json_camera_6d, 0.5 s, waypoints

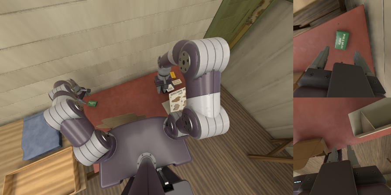R 102 -47 674, 3 61 79, 97 -21 12, 30. L -542 10 887, 1 46 89, 14 -88 46, 74. Base. Camera 909, 0 -46 -89
{"right": {"position": [0.102, -0.047, 0.674], "rotation": [-0.234, -0.768, 0.596, 0.972, -0.207, 0.115], "gripper": 0.030}, "left": {"position": [-0.542, 0.010, 0.887], "rotation": [-0.990, -0.124, 0.071, 0.143, -0.878, 0.457], "gripper": 0.074}, "base": [0.000, 0.000, 0.000]}

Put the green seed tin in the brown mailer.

{"right": {"position": [0.101, -0.048, 0.675], "rotation": [-0.234, -0.767, 0.597, 0.972, -0.207, 0.115], "gripper": 0.030}, "left": {"position": [-0.542, 0.056, 0.968], "rotation": [-0.991, -0.117, 0.067, 0.134, -0.879, 0.458], "gripper": 0.074}, "base": [0.000, 0.000, 0.000]}
